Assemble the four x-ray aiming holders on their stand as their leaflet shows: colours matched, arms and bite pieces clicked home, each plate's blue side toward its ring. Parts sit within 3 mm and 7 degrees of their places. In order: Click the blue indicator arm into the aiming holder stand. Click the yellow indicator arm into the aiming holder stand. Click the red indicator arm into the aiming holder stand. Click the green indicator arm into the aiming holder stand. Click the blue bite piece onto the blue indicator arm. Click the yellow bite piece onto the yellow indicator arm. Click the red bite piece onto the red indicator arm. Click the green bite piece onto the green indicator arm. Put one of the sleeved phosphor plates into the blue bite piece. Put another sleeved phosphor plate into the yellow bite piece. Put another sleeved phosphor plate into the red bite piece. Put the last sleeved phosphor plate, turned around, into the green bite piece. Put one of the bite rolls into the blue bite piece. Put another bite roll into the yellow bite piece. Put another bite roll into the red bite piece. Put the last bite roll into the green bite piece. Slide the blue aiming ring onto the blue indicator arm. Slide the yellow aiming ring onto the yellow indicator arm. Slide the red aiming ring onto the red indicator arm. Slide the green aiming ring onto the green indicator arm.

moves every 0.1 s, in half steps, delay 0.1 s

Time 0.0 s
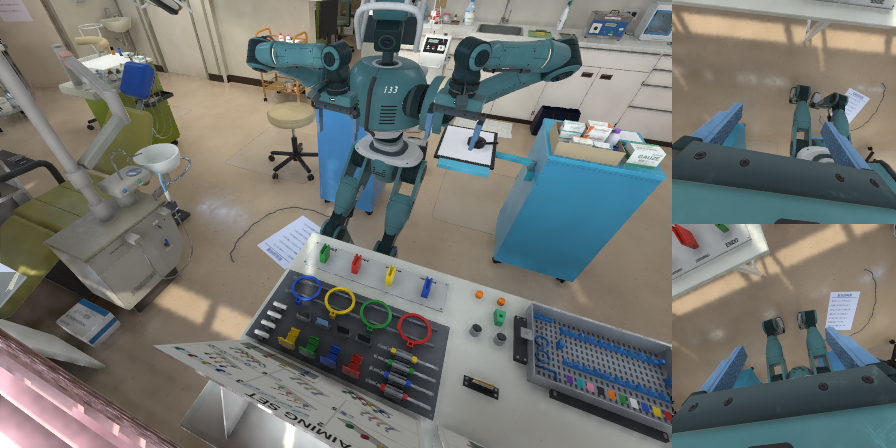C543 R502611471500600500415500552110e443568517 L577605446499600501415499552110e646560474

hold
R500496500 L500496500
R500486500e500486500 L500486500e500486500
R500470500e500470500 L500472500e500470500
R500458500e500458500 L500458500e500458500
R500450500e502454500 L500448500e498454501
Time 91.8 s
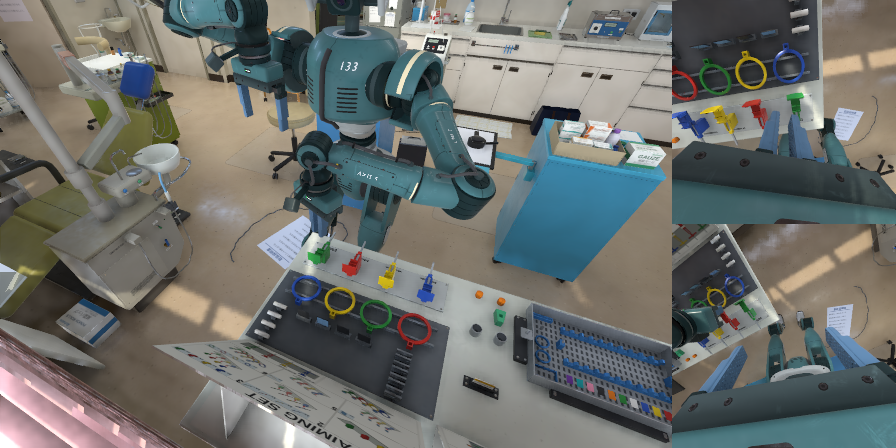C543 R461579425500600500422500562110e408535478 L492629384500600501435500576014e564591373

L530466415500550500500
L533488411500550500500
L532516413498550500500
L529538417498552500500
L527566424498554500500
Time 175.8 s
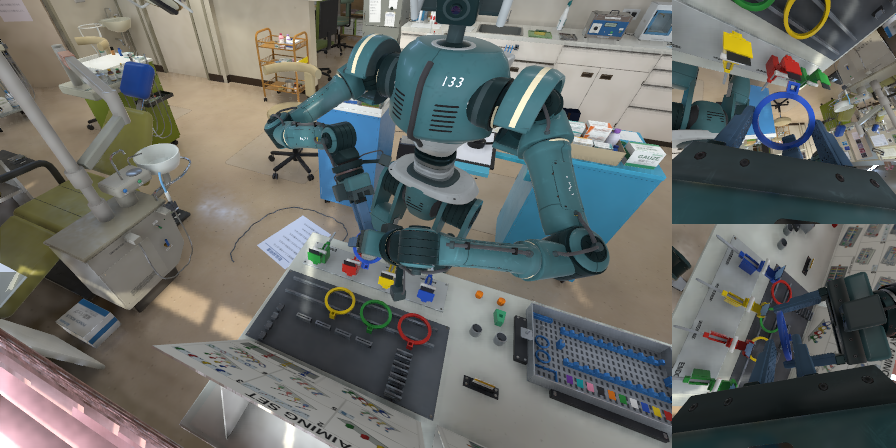C543 R520624377530579446523439424024e462606465 L520631376474570566406467498079e608606347

R516542471
R512534478
R508524484
R509518488
R506510493
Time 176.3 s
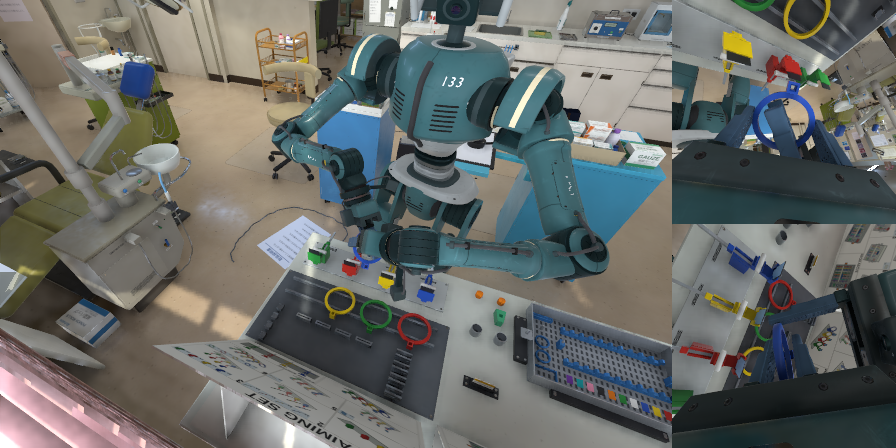C543 R524635369530578446523439424024e467610460 L520631376474570566406467498079e608606347

R500504498
hold
R498500500500500500476
hold
hold
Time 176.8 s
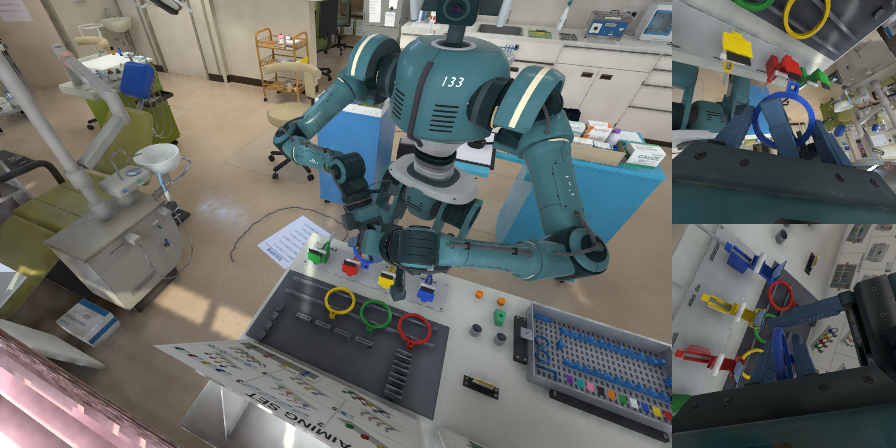C543 R525636368530579446523439424019e468611460 L520631376474570566406467498079e608606347

hold
hold
hold
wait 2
L500500500500500500510
L500500500500500500509
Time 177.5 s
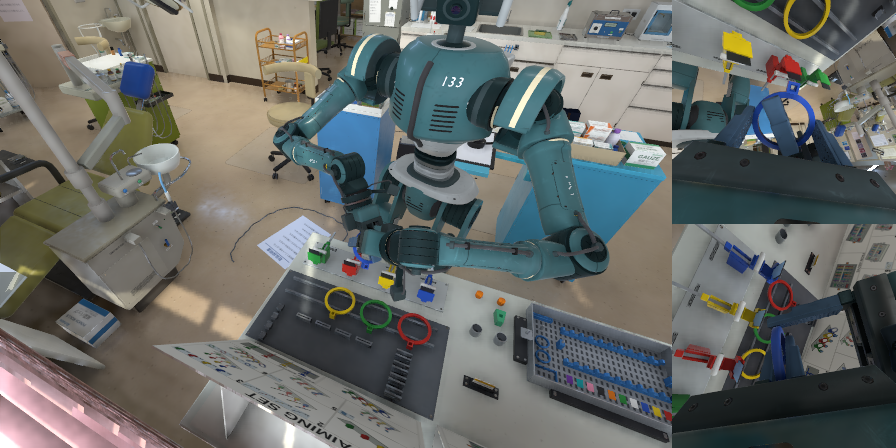C543 R524636368530579446523439424007e468611460 L520631376474570566406467498079e608606347

hold
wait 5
R499504506
R496512516
R499518527500502498500
R508522533503504495500
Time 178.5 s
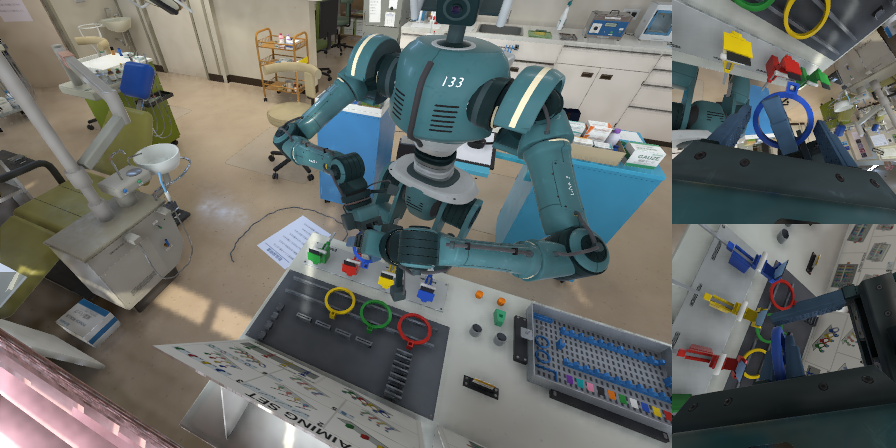C543 R524637370530579446523439424007e467611461 L520631376474570566406467498088e608606347

R528522538508508492500
R551520542516512487500
R577520546523516481500
R593520548529522476500
R602520546534528473500
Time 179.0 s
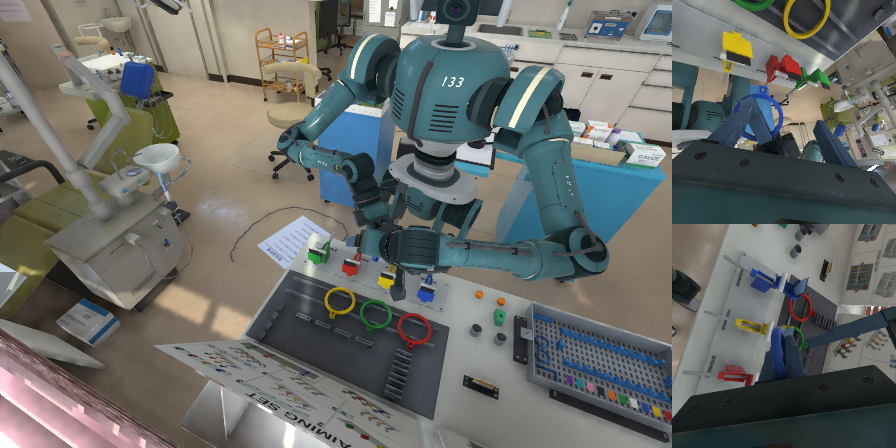C543 R534643380534581451510446417007e470617464 L520631376474570566406467498088e608606347

R606522545536530470500
R605526541538530472500
R604532539539530475500
R595536530534526480500
R581540521529522485500
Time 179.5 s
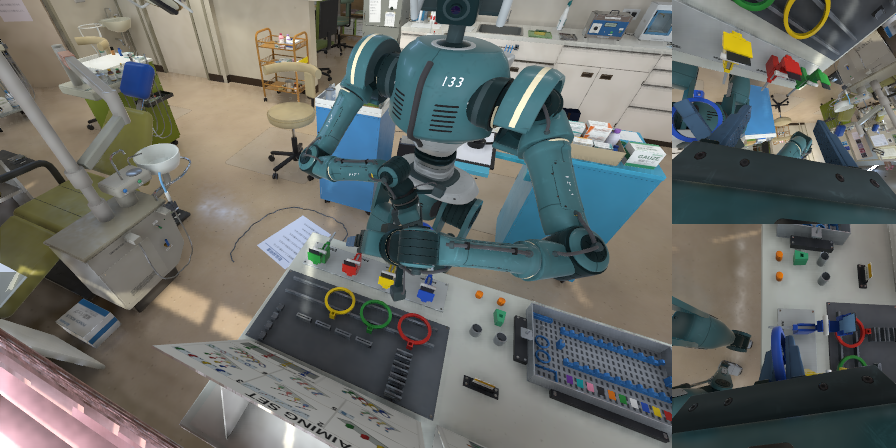C543 R562650391544584469475478406007e487629458 L520631376474570566406467498088e608606347

R557540510522516487500
R535540501515510491500
R517532496508506494500
R507520496505504497500
R501512496
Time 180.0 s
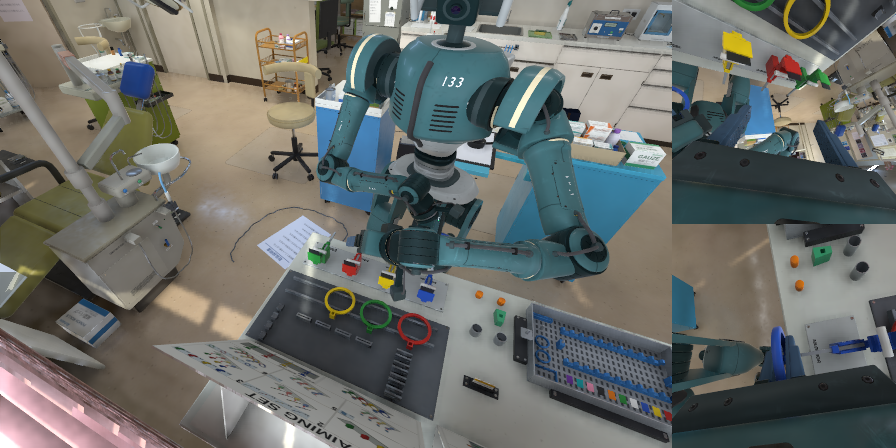C543 R576660394549584478461498408007e499635458 L520631376474570566406467498088e608606347

R500506498502502500500
hold
R500502500
hold
R500500500
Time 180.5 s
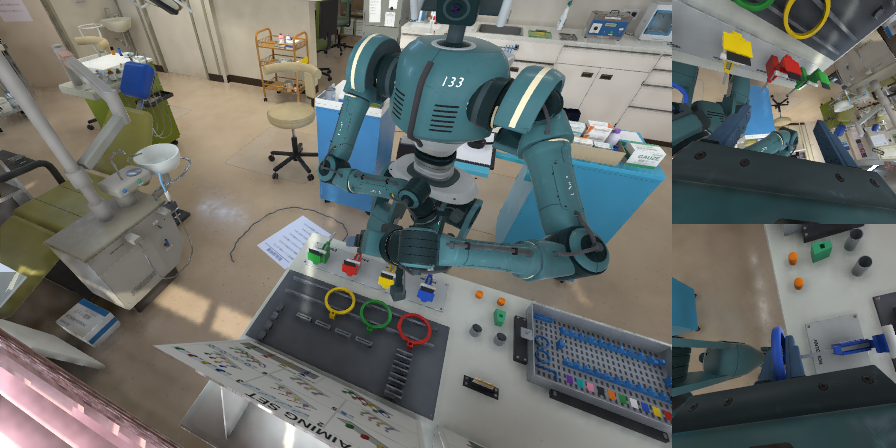C543 R576662393549584478460500408007e499635458 L520631376474570566406467498088e608606347

hold
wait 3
R497500495
R496500491
R495500488
R495500488
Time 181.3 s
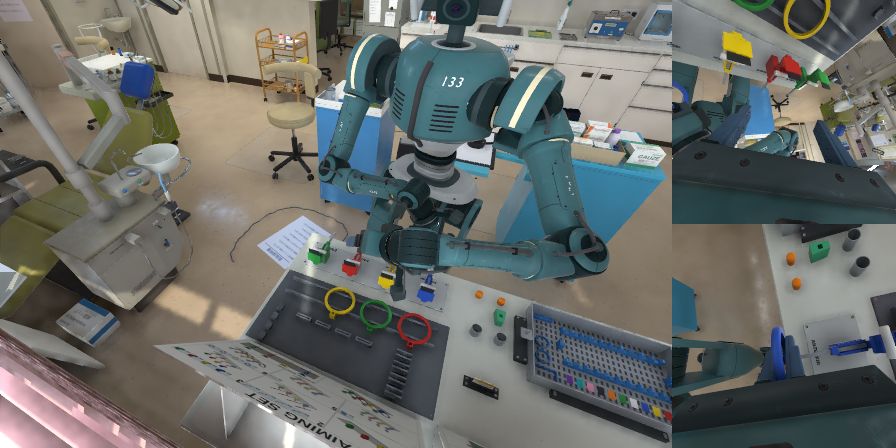C543 R576662392549584478460500408007e499635458 L520631376474570566406467498088e608606347

R493500486
R492500482
R488500472
R486500466
R486500466
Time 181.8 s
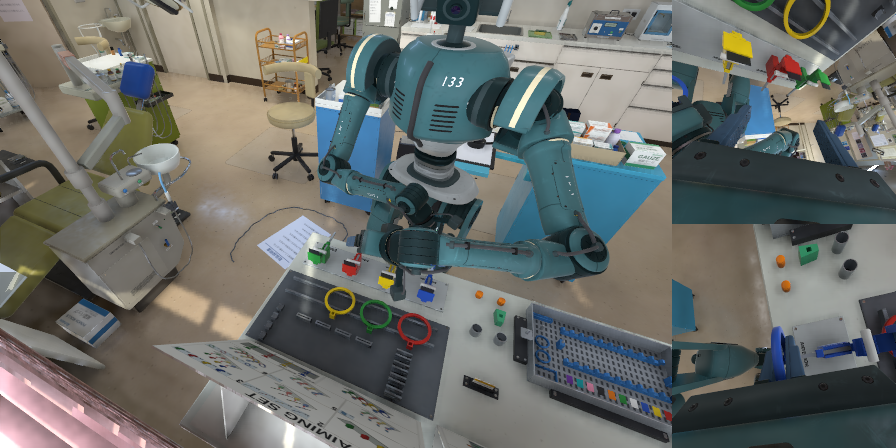C543 R573662386549585479460500408007e499633455 L520631376474570566406467498088e608606347

R487500468
R490500475
R494500484
R498500493
R499500498500500498518
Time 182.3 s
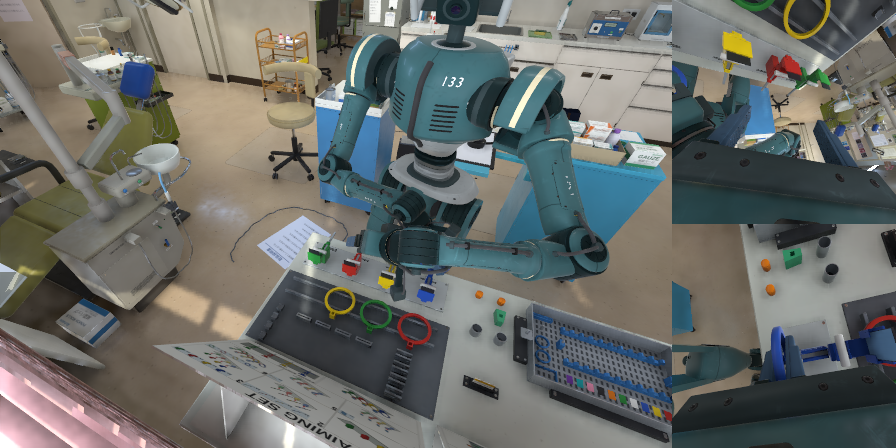C543 R571662380549585479460500408007e500631452 L520631376474570566406467498088e608606347

hold
R500500500500500500500
hold
hold
hold
R493490502
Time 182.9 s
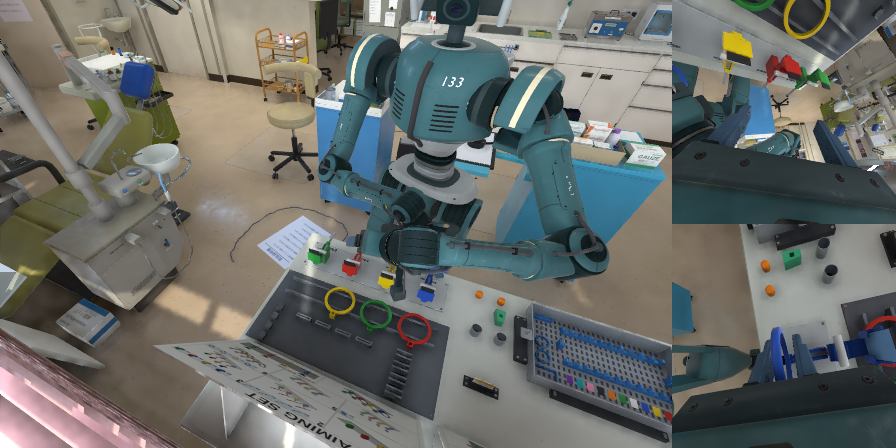C543 R571662380549584479460500408025e500631451 L520631376474570566406467498088e608606347

R486476507
R475456510
R464442513
R459432516
R454434517498498501500e468486504
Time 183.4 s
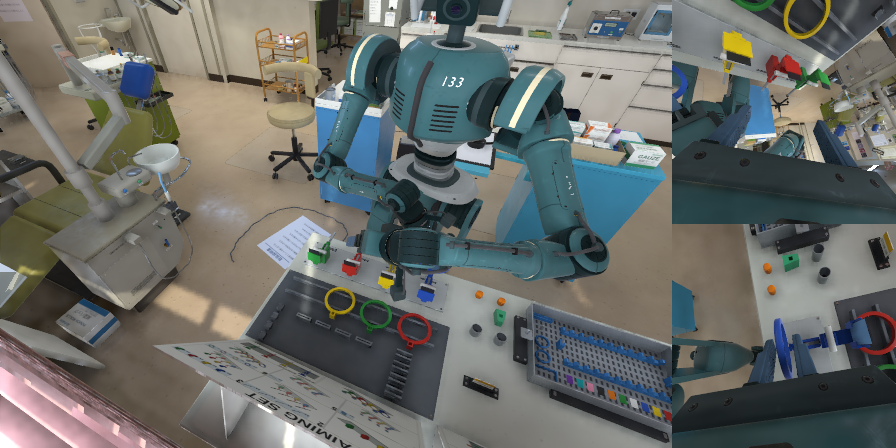C543 R566653382549584478460500408025e495629452 L520631376474570566406467498088e608606347

R446442519491494504500
R434452523483488508500
R419458527476482513500
R408458530471476517500 L498502500
R403460531468472521500 L493504496494500500500
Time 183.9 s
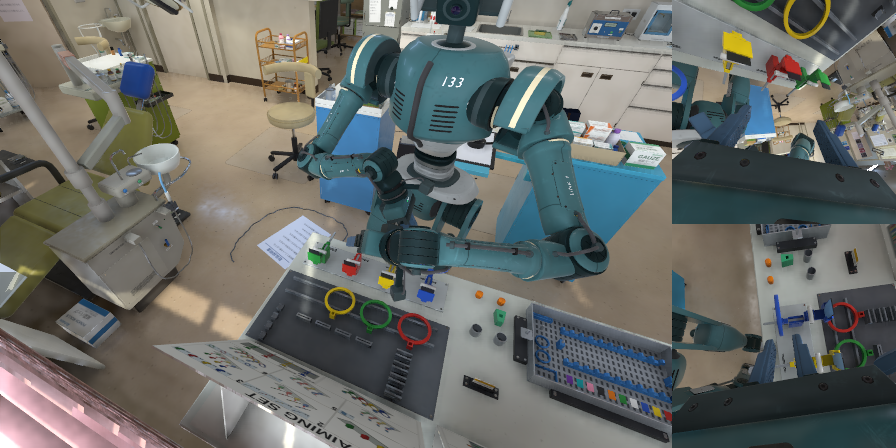C543 R549638388546584472468487406025e482624458 L520631376474570566406467498088e608606347

R403460531465472524500 L485512492486502499500
R401462531465472526500 L476526488476506498500
R399464532466470527500 L469544484464508495500
R401466531469472525500 L464562479450512494500
R406466530471476524500e462468585 L462576478440514491500
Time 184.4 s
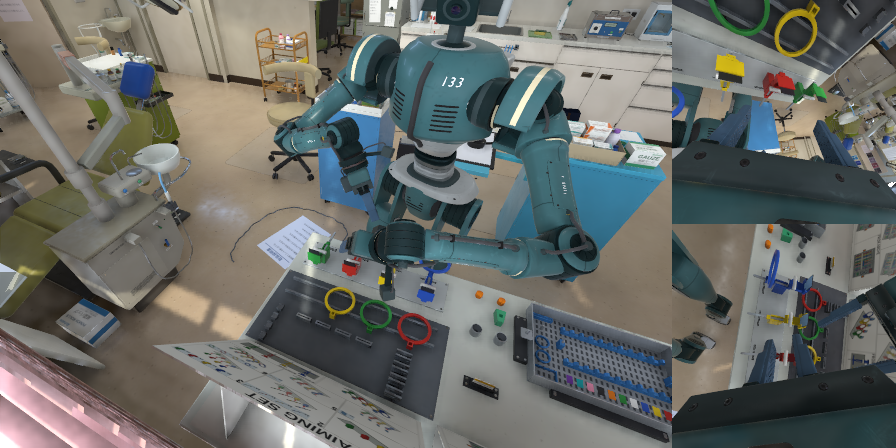C543 R523628397536582457499454411025e464615477 L516637373477581554405468507088e602605347

R417470526478482521500 L464584479436516490500
R431476522483486516500 L466584479435518488500
R451482514489490512500 L471576482443516488500
R467490510494494507500 L477566486455512489500
L486552490469508492500
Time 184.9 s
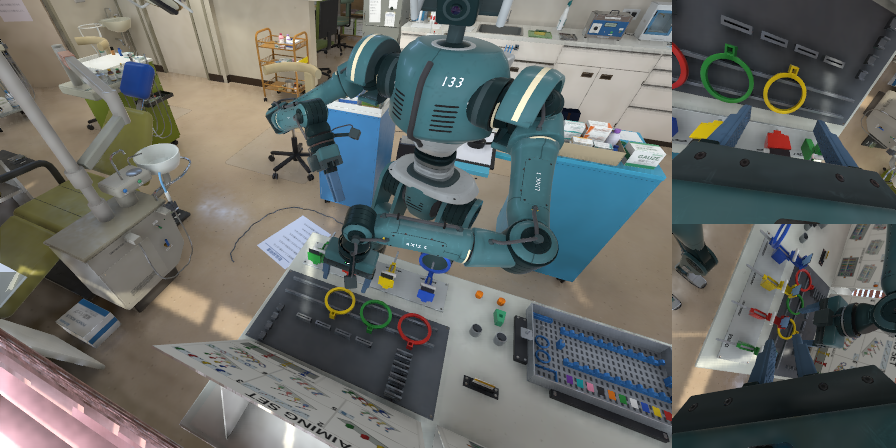C543 R503620404530579446522440423025e456608495 L506658368490599506407489534088e586605350

R496500501 L493538494481504495500
L497524497488502497500
L498514500494502499500
L498508500496502499500e494496500
L500506500
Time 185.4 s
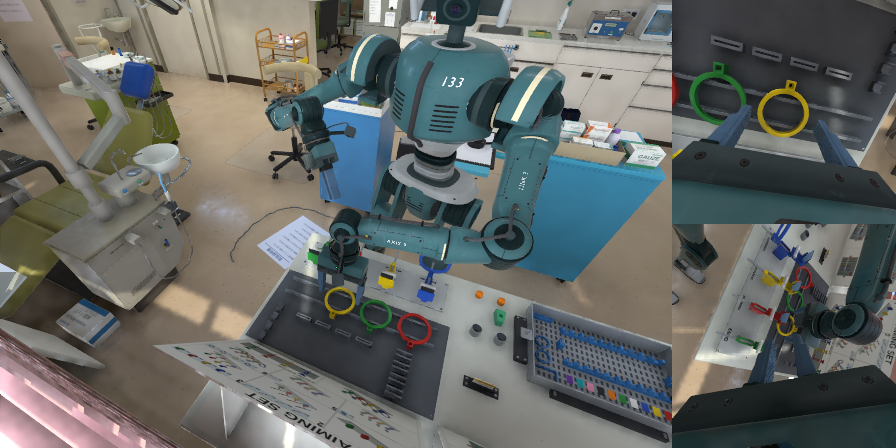C543 R501620404530579446524439424025e456607497 L504668366495599488408500540088e579607354

hold
hold
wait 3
L500508500
L500518500
L500526502
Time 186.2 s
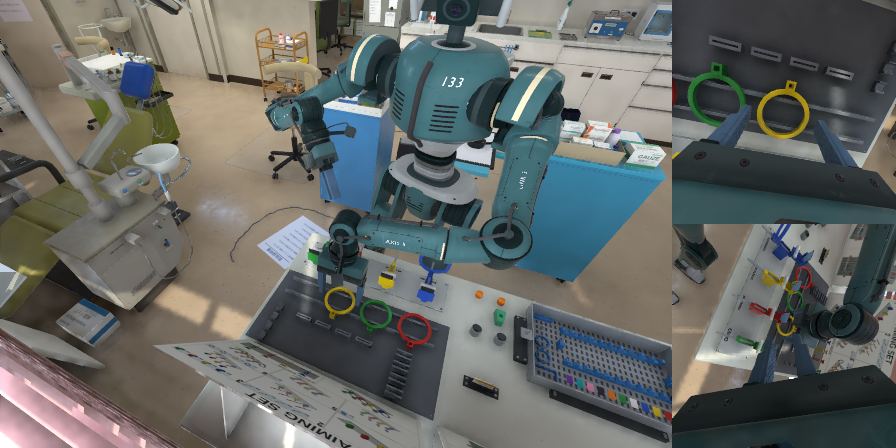C543 R501620404530579446524439424025e456607497 L504669366495599488408500540088e579606354

L500528502
L500526500
L500520500
L500512500
hold
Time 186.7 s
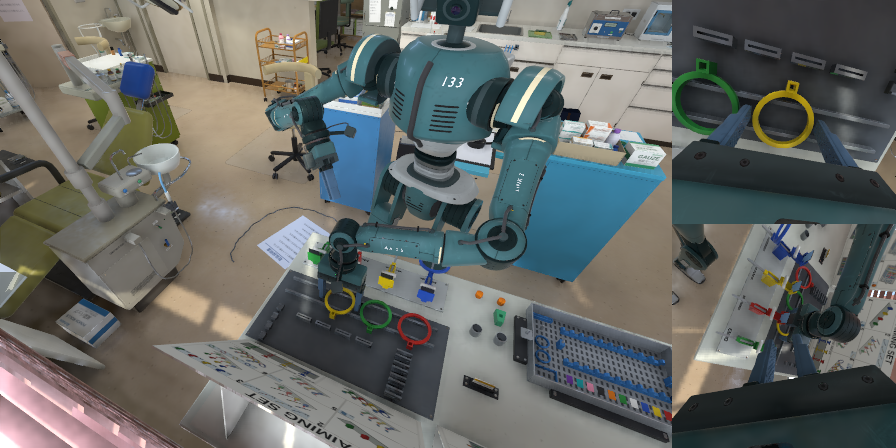C543 R501620404530579446524439424025e456607497 L504675367495599488408500540088e579609355

hold
L500500500500500500460
L500500500500500500460
L500500500500500500460
L500498500500500500490
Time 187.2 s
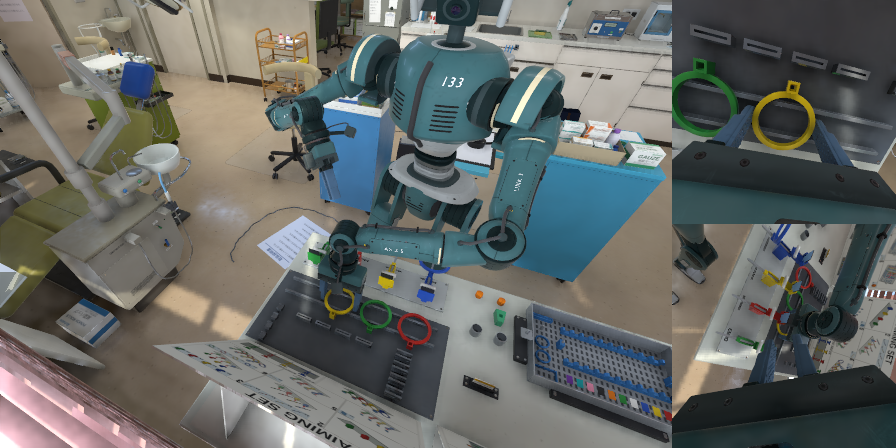C543 R501620404530579446524439424025e456607497 L504676366495599488408500540079e579609356

L500498500500500500490
L500500500500500500490
hold
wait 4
L500484500502500500500
L500466500506498501500
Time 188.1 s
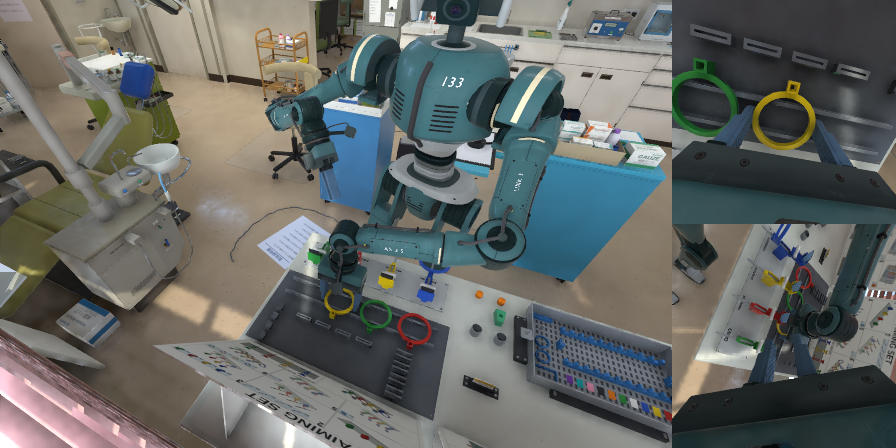C543 R501620404530579446524439424025e456607497 L504676367495599488408500540079e579609356

L500444500513496505500
L502426500525492508500e525474475
L504404501539488510500
R500500498 L507390504550486513500
R507500489 L511384507559484513500
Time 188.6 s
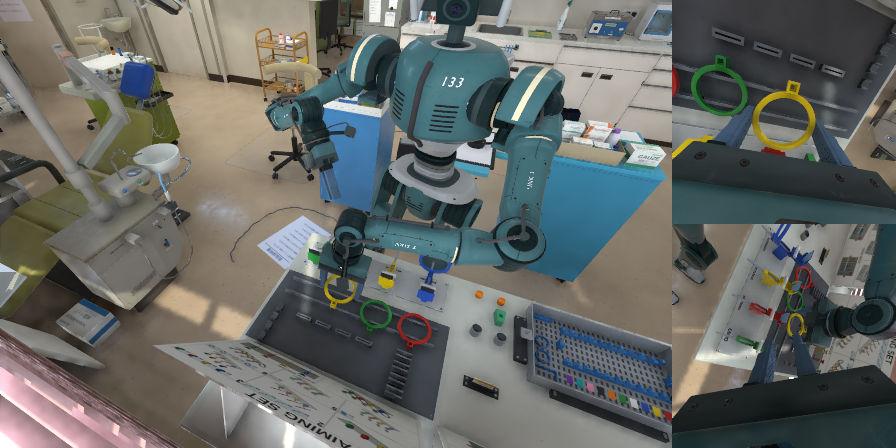C543 R501620404530579446524439424025e456607497 L504659367490599505407489534079e584604351

R518498476 L516386510561484511500
R531496458 L523400514555486510500
R541492442 L531420518548490508500
R547492436 L538450522540492504500
R548492434 L542476523532494502500e550510498
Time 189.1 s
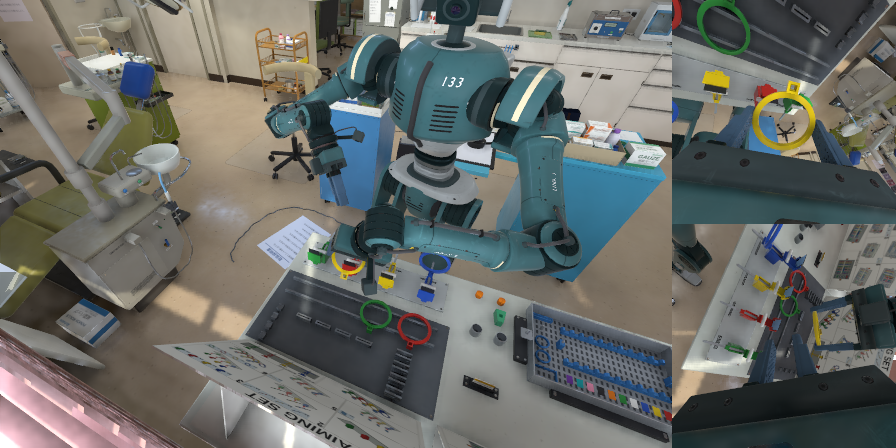C543 R507619396530579446524439424025e458609485 L509632370477584549406468510079e595602347

R540494446 L541500525524494502500
R531494458 L536512521518496501500
R519496474 L525516515512498501500
R510498484 L513512507508500502500
R504500493 L507508506504500499500
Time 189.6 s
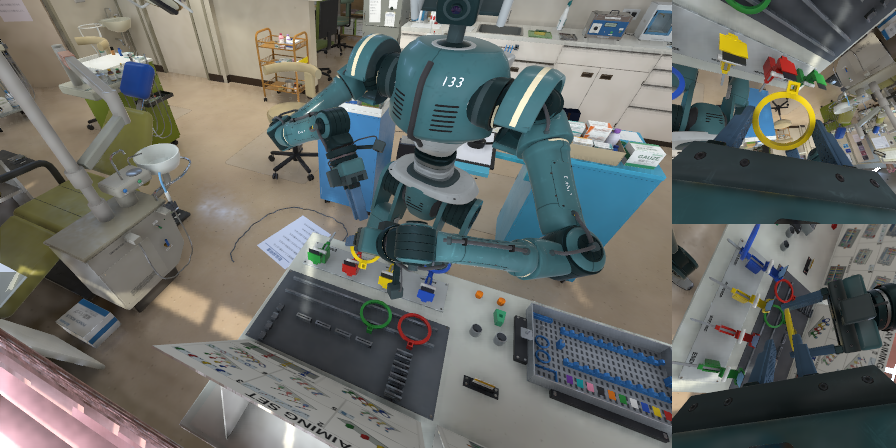C543 R516617383530579446524439424025e462609468 L519630375474571565406466499079e607606347

R503500497 L503504503502500499500
hold
R500500498
hold
R500500500
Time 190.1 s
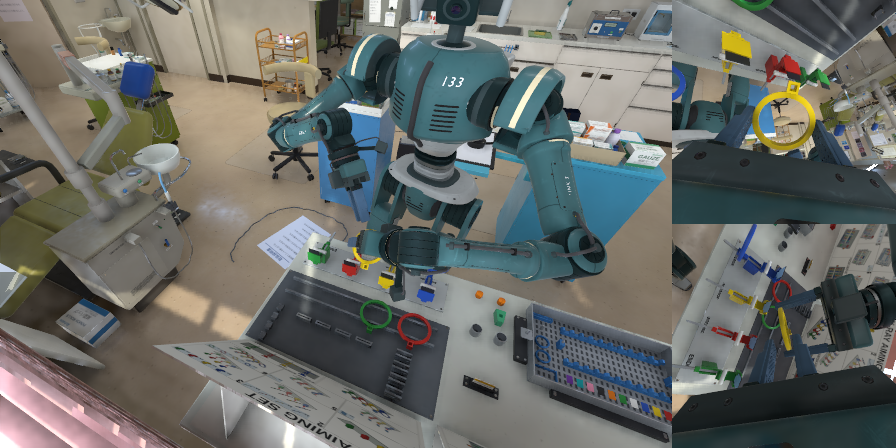C543 R517617382530579446524439424025e463608467 L520631376474570567406466498079e608607347

hold
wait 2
R504510493
R508522484
R513536474
R517546467
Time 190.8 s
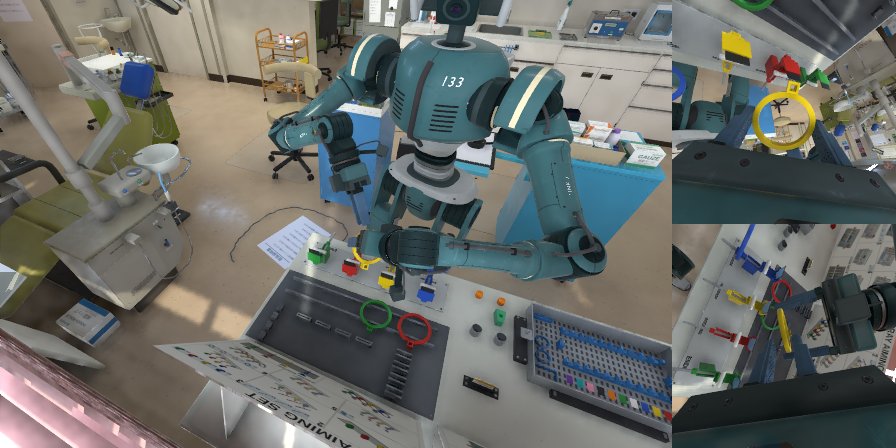C543 R518620380530579446524439424025e464609466 L520631376474570567406466498079e608607347

R519552464
R519552464
R518544471
R514534477
R510524484
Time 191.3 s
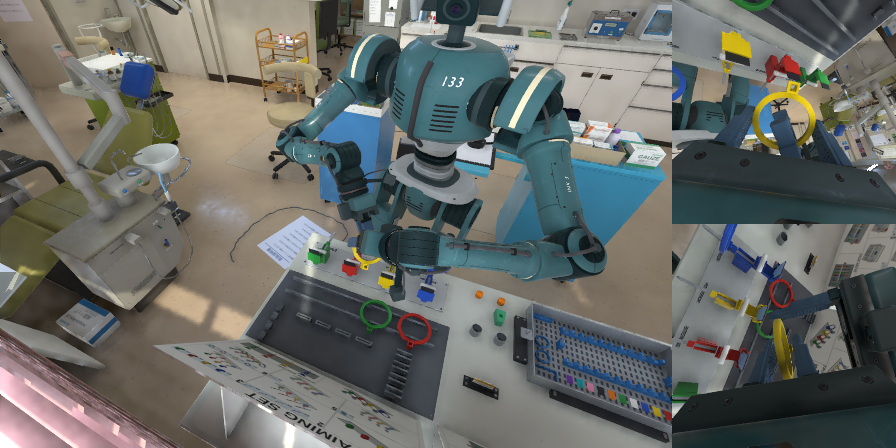C543 R522632371530579446524439424025e470614462 L520631376474570567406466498079e608607347

R507520487
hold
R500504498
hold
R500500500500500500476
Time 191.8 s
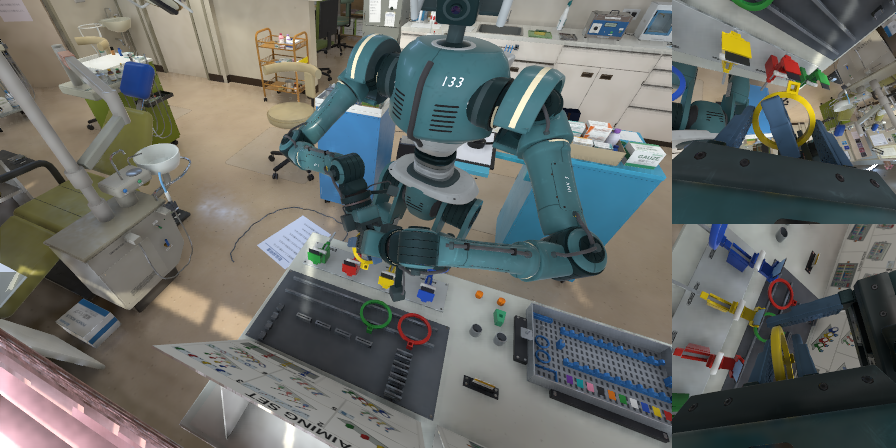C543 R524637368530579446524439424025e472616460 L520631376474570567406466498079e608607347

hold
hold
hold
hold
hold
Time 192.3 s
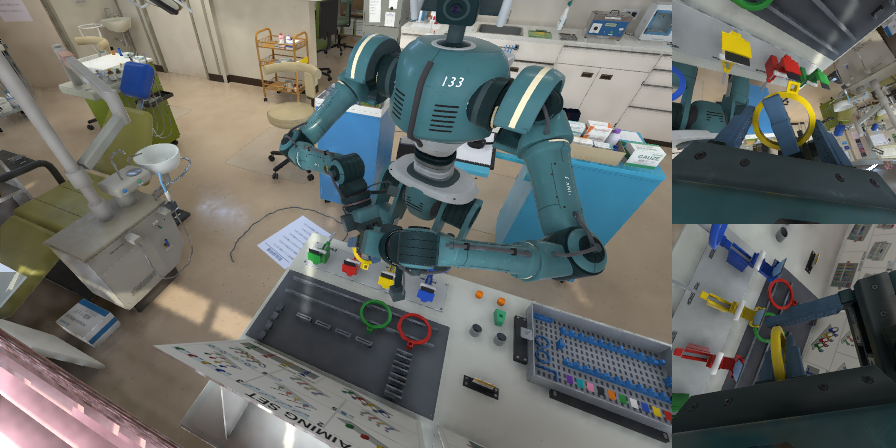C543 R524637368530579446524439424007e472616460 L520631376474570567406466498079e608607347

hold
hold
L500500500500500500510
L500500500500500500509
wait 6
R499504506
R496512516
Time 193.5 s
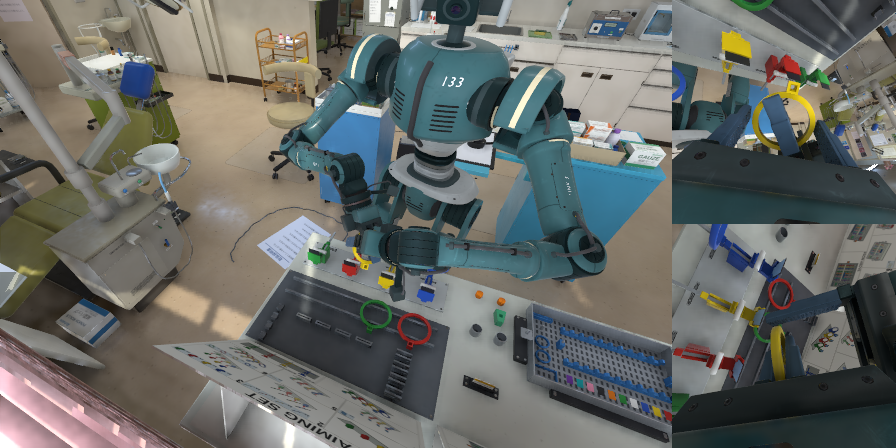C543 R524637368530579446524439424007e472616460 L520631376474570567406466498088e608607347

R497520528503502497500
R504524542506506493500
R521524555514512487500
R541524566521518481500
R558524572532526473500
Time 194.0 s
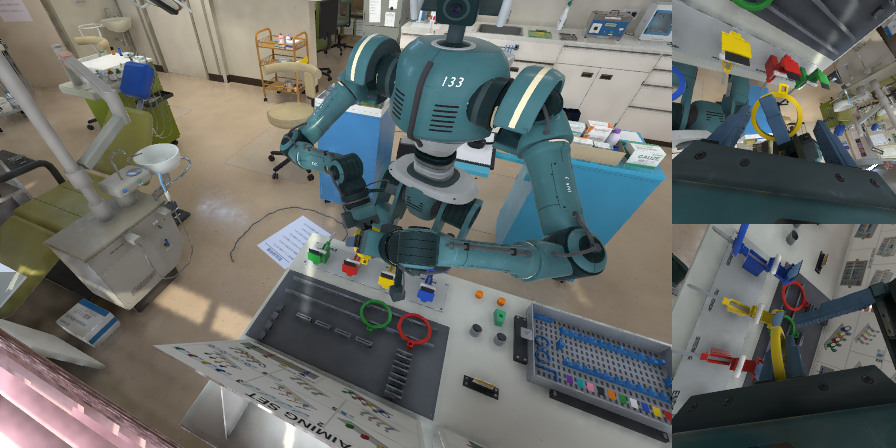C543 R525642377532580449517442420007e471620467 L520631376474570567406466498088e608607347

R571526580541532467500e534544519
R577530579546534466500
R578536573545536470500
R569540561539532475500
R555544545534526482500
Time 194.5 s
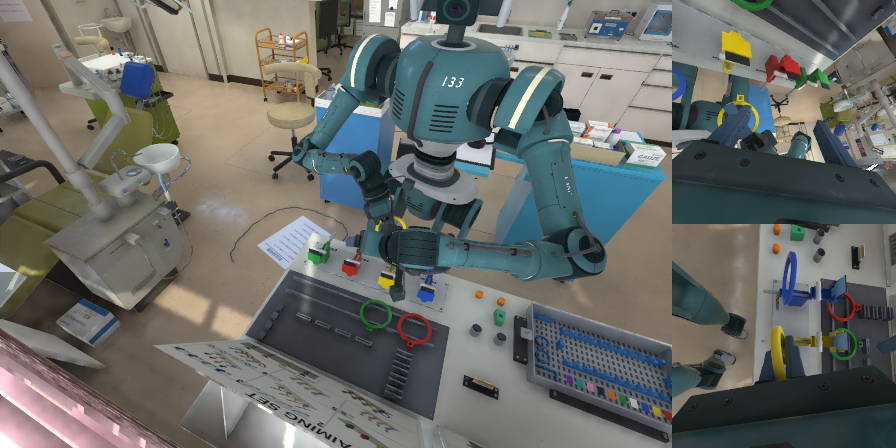C543 R544650397542584467478474406007e480631473 L520631376474570567406466498088e608607347

R539544526526518486500
R520542509517512490500
R508534500510508494500
R502522499507506498500
R500512498
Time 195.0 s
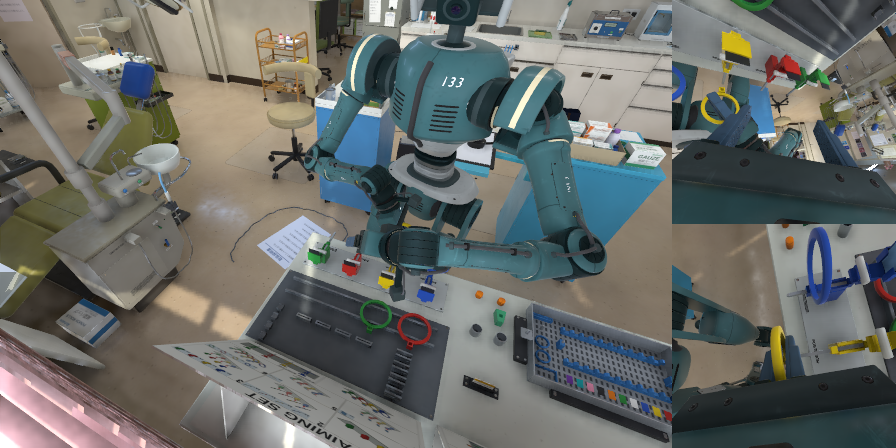C543 R553661403549584477461498408007e487637476 L520631376474570567406466498088e608607347

R500506498502502499500
hold
hold
R500500500
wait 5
R497500497500498500500
R496502493
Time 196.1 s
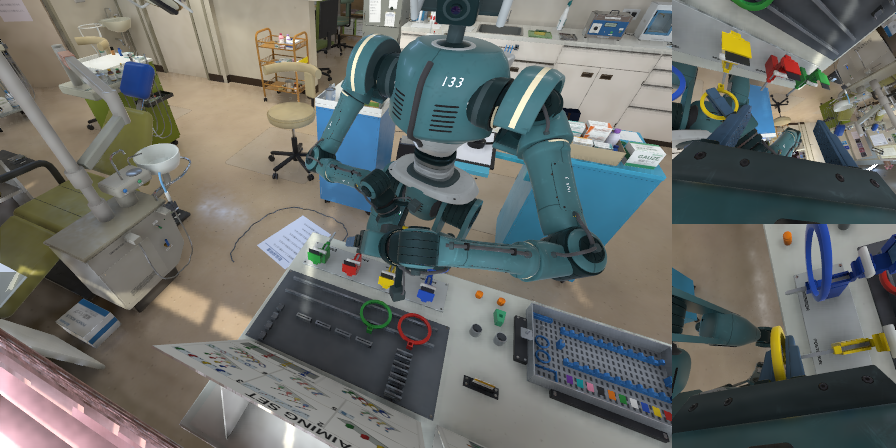C543 R553662403549585478459500409007e488637476 L520631376474570567406466498088e608607347

R495502488500498500500
R495500488
R493498486
R492500483
R490500475
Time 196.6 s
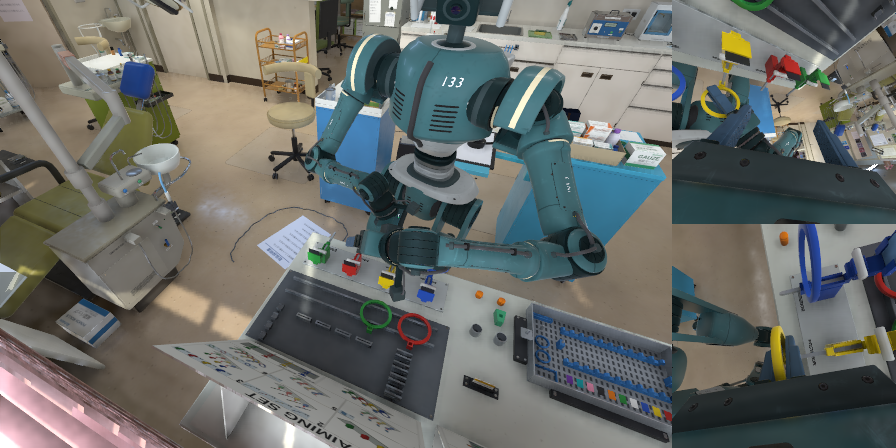C543 R552662400549585479461500408007e488636474 L520631376474570567406466498088e608607347

R486500466
R485500463
R487500468
R491500477
R494500484
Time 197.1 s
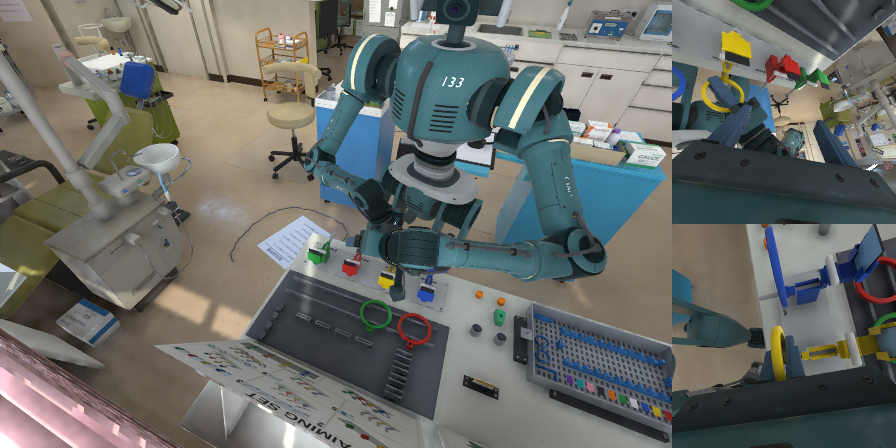C543 R548662392549585479461500408007e488634469 L520631376474570567406466498088e608607347

R496500491
R499500498500500500518
hold
hold
hold
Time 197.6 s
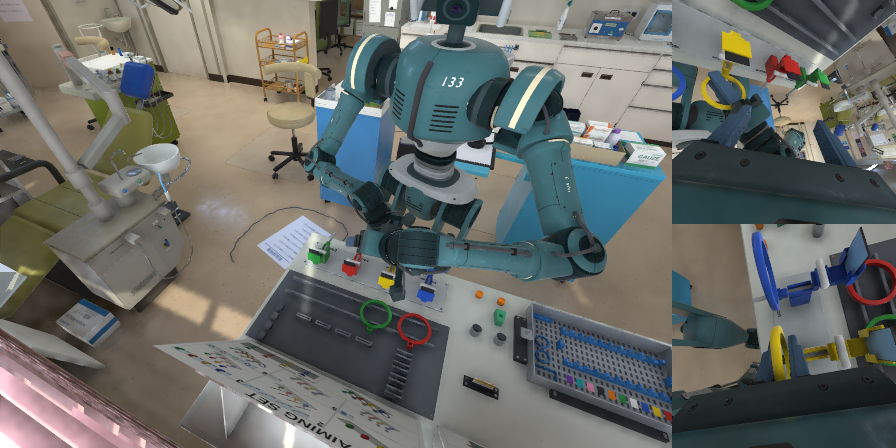C543 R547662390549584479461500408018e488634467 L520631376474570567406466498088e608607347

hold
hold
R493490502 L511502490494500500500
R486476505 L521508481488502499500
R475456508 L533522469478504498500
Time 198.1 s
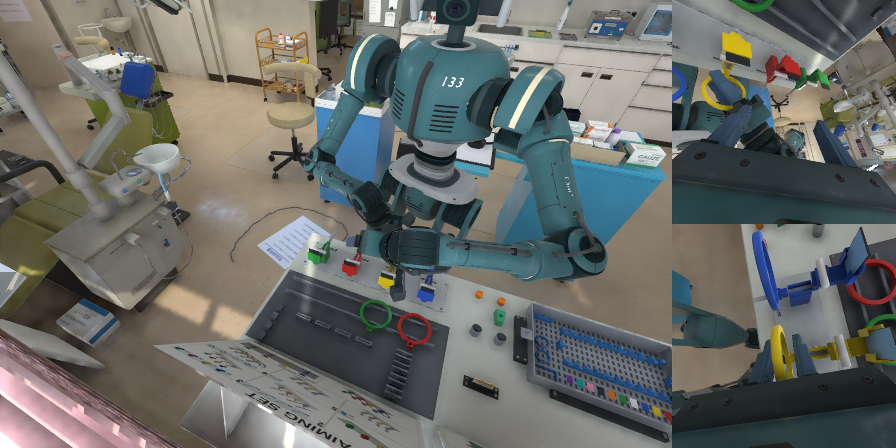C543 R547662390549584479461500408025e487634467 L521632375474571565406466499088e609607347

R467442514 L541538459468508496500
R461434515498498501500 L554556448454510493500
R460430513495496503500 L562572441442514492500
R463432499485488509500e475476494 L565584438435516490500
R467434485471478515500 L563588438433518487500
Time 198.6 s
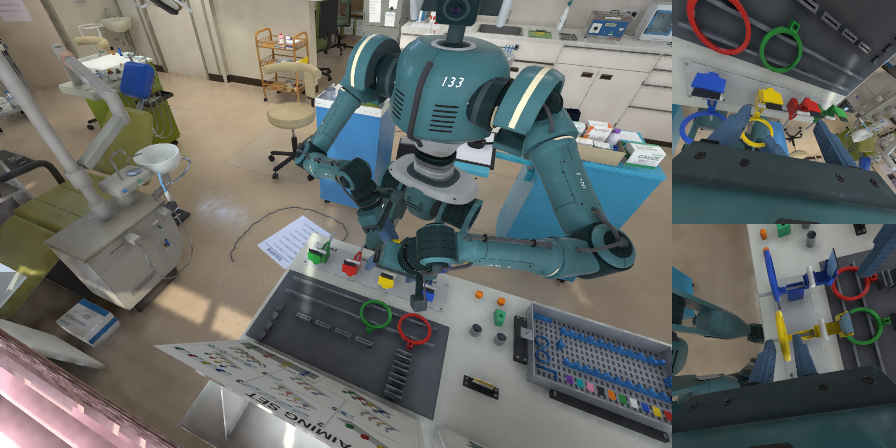C543 R538646394549585478462498408025e480629468 L533644363481590539405473517088e618603346

R470436472459468523500 L557580444442516485500
R470436464451462529500 L547570452454514486500
R471436460450460535500 L536556464468510490500
R473438458454462536500 L525542475479506495500
R477444461461470531500 L516526487486502497500
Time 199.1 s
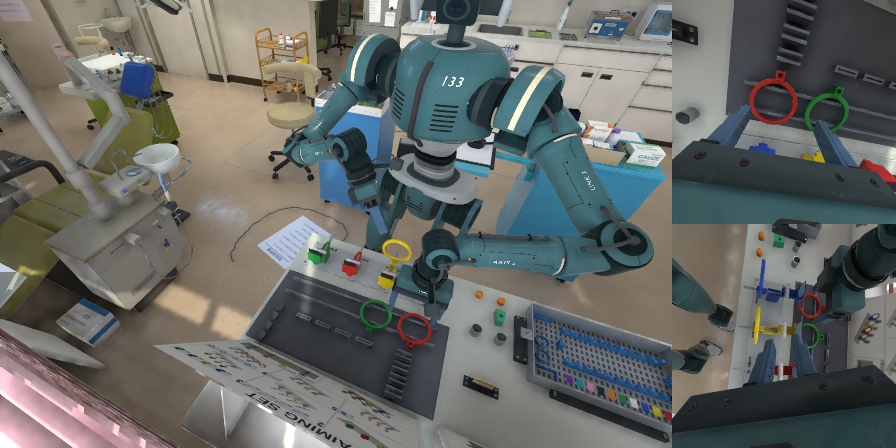C543 R530629386538583459495458409025e472619464 L547664349493600495408496538088e625603348

R480452466471476526500 L508516492492502498500
R486466476479484517500 L503508497
R492478483487490509500 L502504499
R496490493495496505500 L500502500
hold
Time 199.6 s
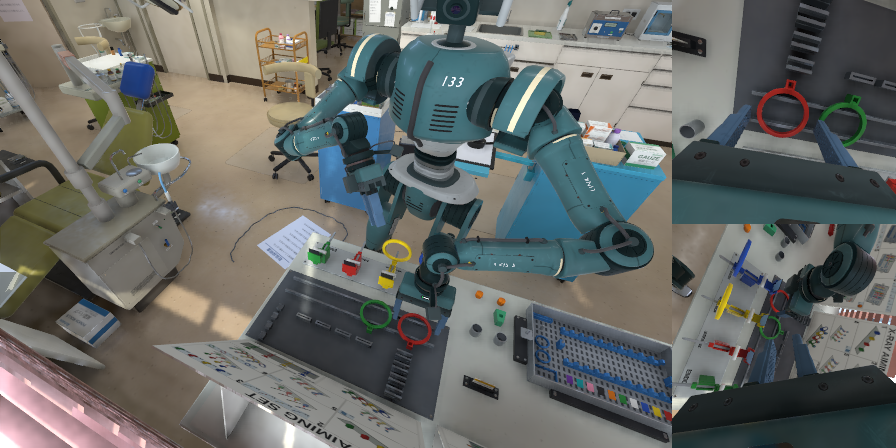C543 R525618379530579446523439424025e468612460 L549668347494599488408500540088e626604348

L500500500
R500500500
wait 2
L500510500
L500518500498500500500
L500526500
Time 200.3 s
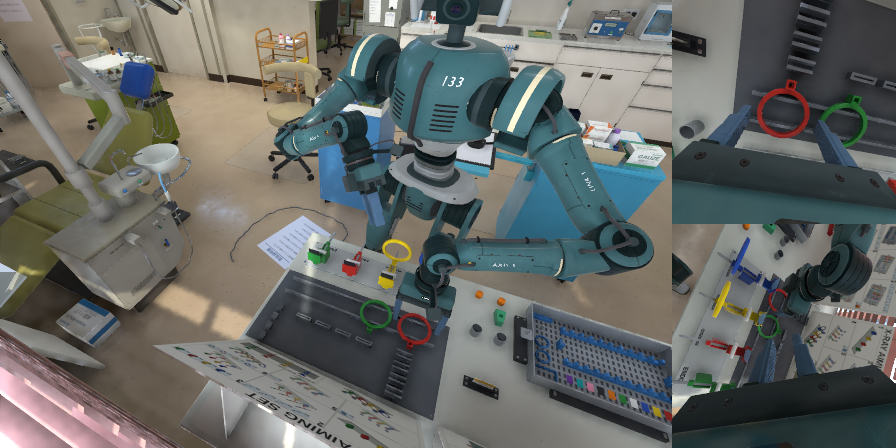C543 R525617378530579446523439424025e468611460 L549669347494599488408500540088e626604349

L499528498
L500526500
L500520500
L500510500
hold
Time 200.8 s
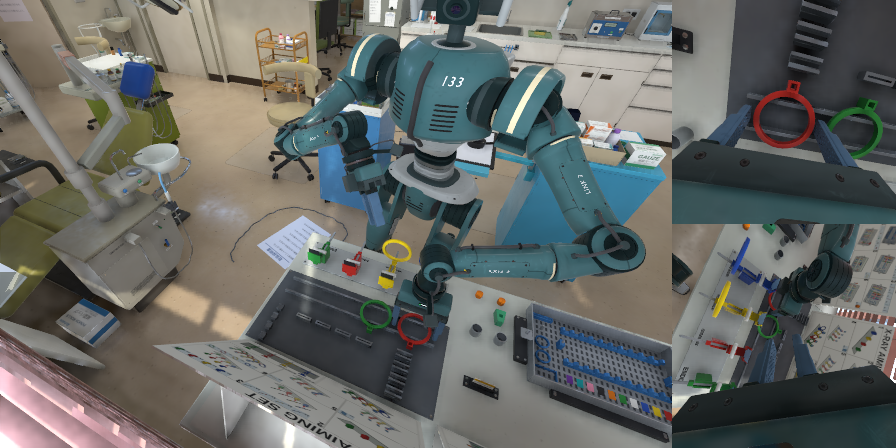C543 R525617378530579446523439424025e468611460 L549676347495599487408500540088e626607350

hold
L500500500500500500460
L500500500500500500460
L500500500500500500460
L500500500500500500460
L500500500500500500490
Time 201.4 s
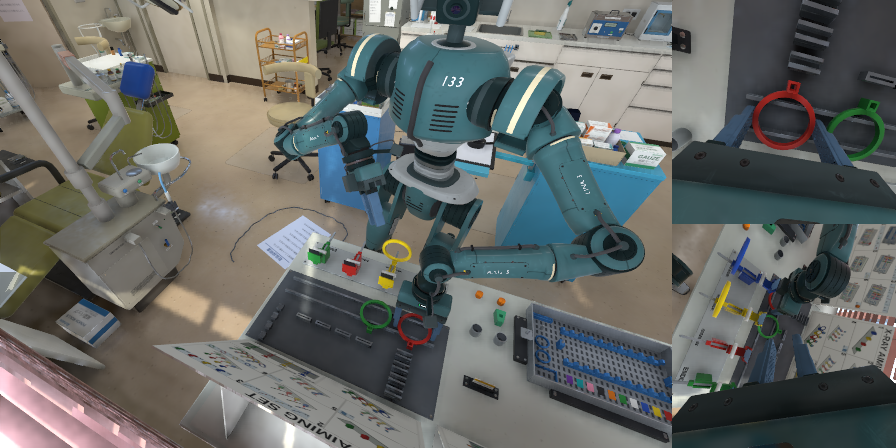C543 R525617378530579446523439424025e468611460 L549676347495599487408500540079e626607350

L500500500500500500490
L500500500500500500490
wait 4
L500484500502498500500
L500466502506498501500
L497442503515496506500e511472488
L494424509527492509500e514464487
L485404517543488511500
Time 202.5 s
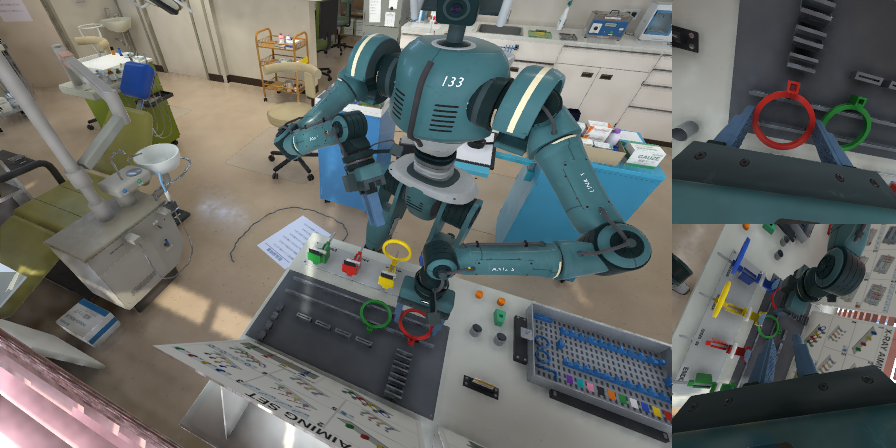C543 R525617378530579446523439424025e468611460 L549669348493599492408496538079e627604348

L474392530556484514500
L459394547564482514500
L446400560569482513500
L439420569565486510500
L442440568556488508500
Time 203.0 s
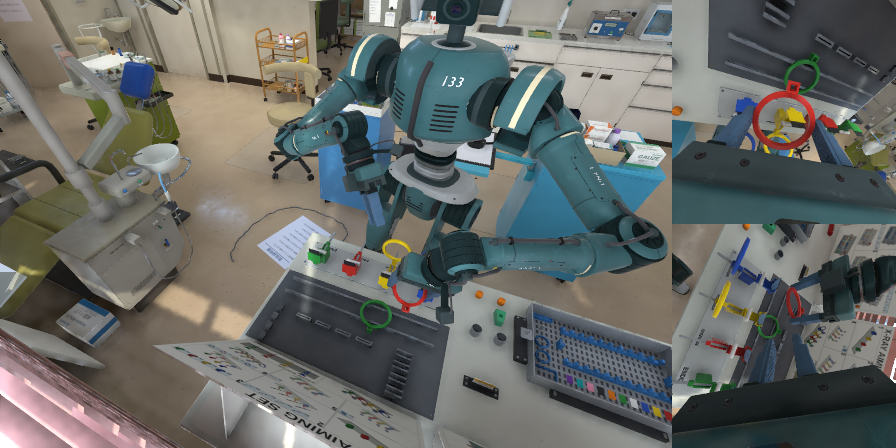C543 R525617378530579446523439424025e468611460 L540642358480590539405472516079e626599346

L450462558540492504500
L462476546526494502500
L474486529514496501500
L485494517508498502500
L494498509
